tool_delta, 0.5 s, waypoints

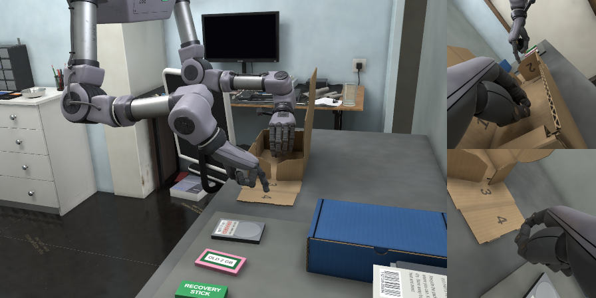R 22 409 809, 2 100 -8, 97 0 23, 0, tips 32 78 94, 26 110 121, 5 40 64, -11 37 59, -27 36 55. L 137 428 1113, -10 88 -46, 18 47 86, 0, tips 15 -44 124, 21 -54 125, 5 -51 125, -11 -51 122, -29 -52 109. Base. Camera 1297, -2 34 94, 100 5 0

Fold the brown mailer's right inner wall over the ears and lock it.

R503500531500500500500t500500500i500500500m500500500r500500500l500499500 L500512522500500500500t502485494i500507497m500505498r500500500l500499500 B500500500
